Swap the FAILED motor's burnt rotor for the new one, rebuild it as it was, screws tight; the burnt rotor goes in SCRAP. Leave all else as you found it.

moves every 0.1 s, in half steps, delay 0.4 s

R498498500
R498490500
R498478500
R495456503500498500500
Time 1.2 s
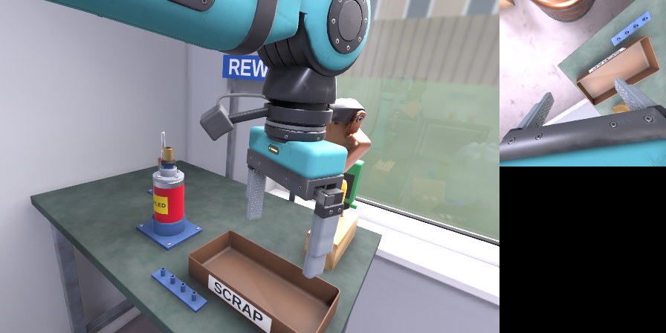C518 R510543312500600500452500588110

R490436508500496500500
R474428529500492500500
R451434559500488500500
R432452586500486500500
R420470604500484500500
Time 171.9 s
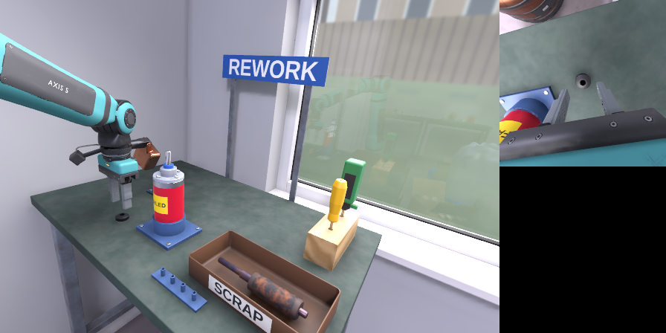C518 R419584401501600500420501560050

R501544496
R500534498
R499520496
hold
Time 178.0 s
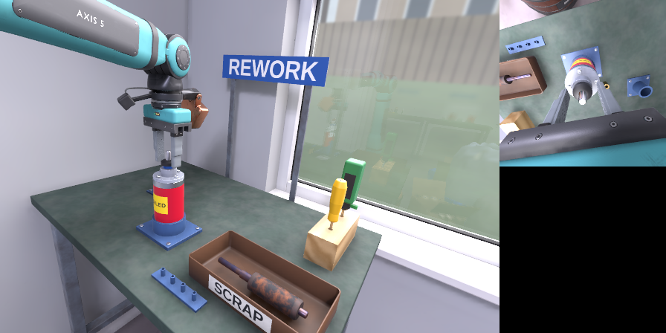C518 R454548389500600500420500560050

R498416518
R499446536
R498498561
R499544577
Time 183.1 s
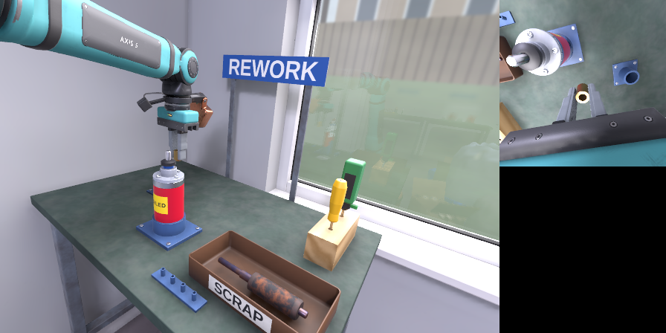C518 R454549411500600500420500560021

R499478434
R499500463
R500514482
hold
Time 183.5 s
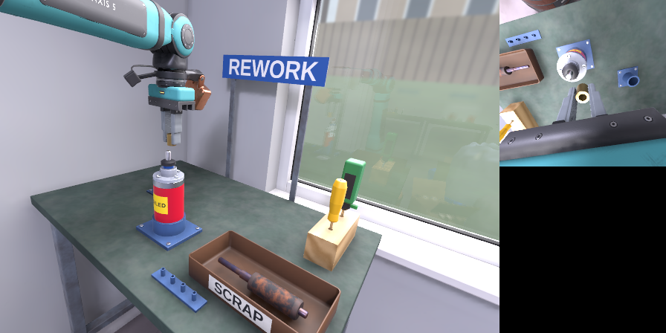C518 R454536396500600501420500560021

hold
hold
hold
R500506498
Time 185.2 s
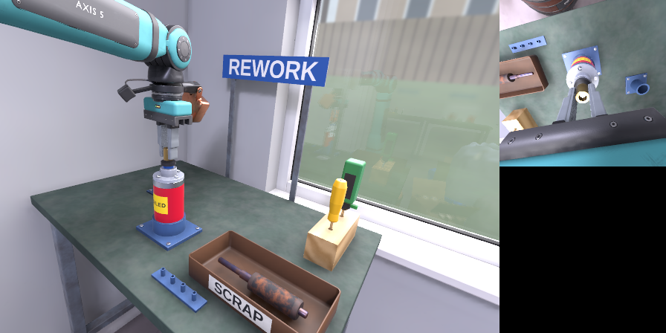C518 R455544390500600501420500560021

R498498498
R498496498500500500500
R499492496
R499490496
R500480498
R498462498
R496432491
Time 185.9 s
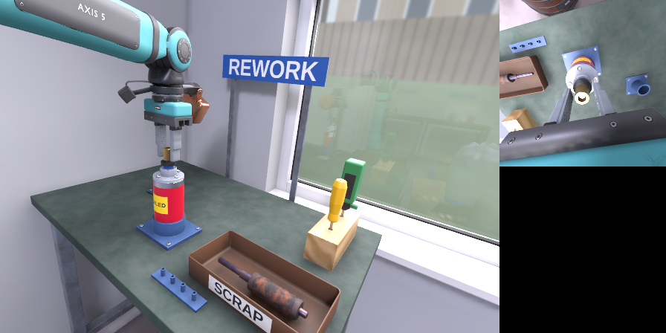C518 R455545390500600500420501560038

R486410481500500500540
R467408452500500500540
R444420425500500500540
R426438401500500500540
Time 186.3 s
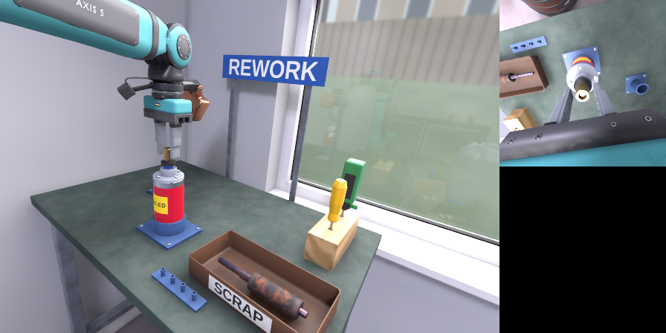C518 R455542390500600500420500560038

R420452394
R431468408
R449478430
R470488457
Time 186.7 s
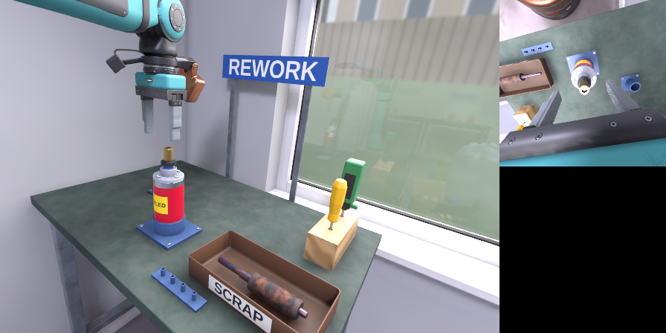C518 R451530385500600500420500560088

hold
hold
hold
hold
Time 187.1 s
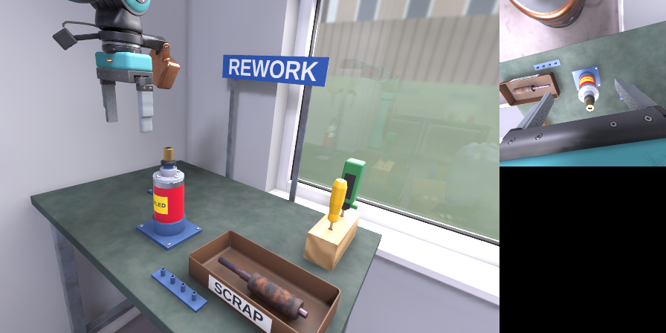C518 R440523370501600500420500560110

hold
hold
hold
hold
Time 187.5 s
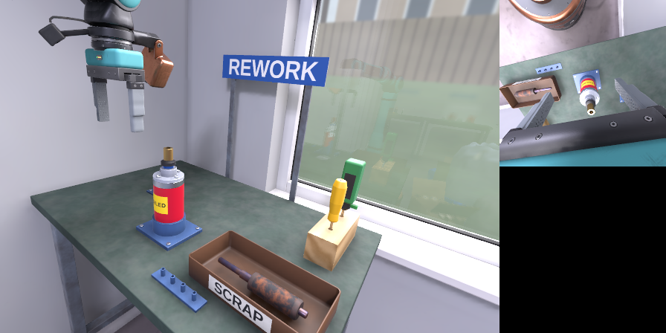C518 R438523368500600500420500560110

hold
hold
hold
hold
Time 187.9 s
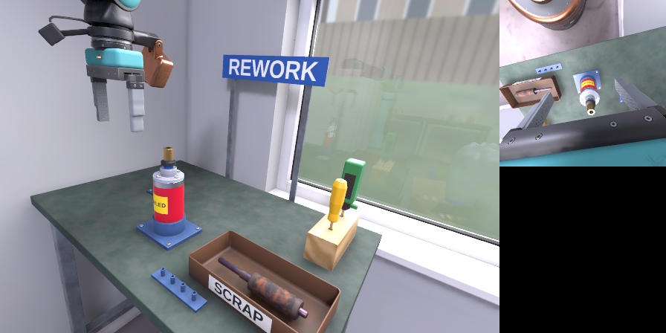C518 R438523368500600500420500560110

hold
hold
hold
hold
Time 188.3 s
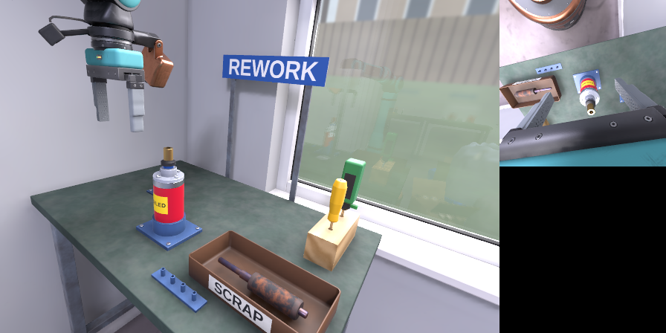C518 R438523368500600500420500560110

done
